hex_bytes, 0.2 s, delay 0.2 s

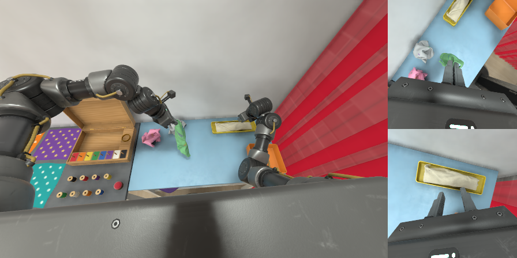R 302 632 493, -2 91 41, 87 -19 45, 38. L -89 500 364, 40 89 22, 45 2 -89, 2. Base. Head -5 57. Camera 839, 0 84 54, 100 0 0

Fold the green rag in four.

8427E981B7EF86B7B1A6B7FC80E7F57D98028DCFFF800800800800800
